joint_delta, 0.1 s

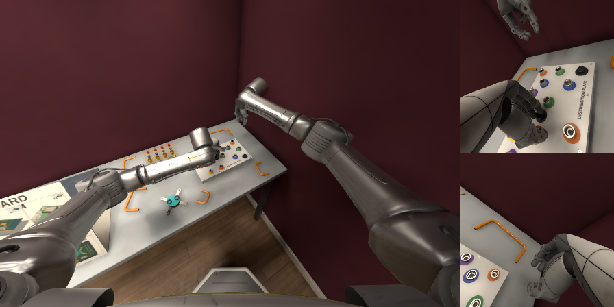R joints 70 23 -56 59 54 -63 20, 842 -71 955, -5 -9 -99, 90 44 -8, 29, tips 15 28 134, 26 73 136, 7 73 135, -11 44 71. L joints 47 33 -61 100 27 -75 62, 666 76 854, -6 1 -100, -98 17 6, 28, tips 15 -28 135, 26 -72 135, 7 -72 134, -11 -43 71. Torso joints 760. Base. Camera 136 0 1458, 68 -1 -73, -1 -100 0

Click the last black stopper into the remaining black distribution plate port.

R502496500490503503495499t500500500i500501500m500500500r500500500 L494493494481496512496501t500501500i500499501m500499501r500500500 B500500500
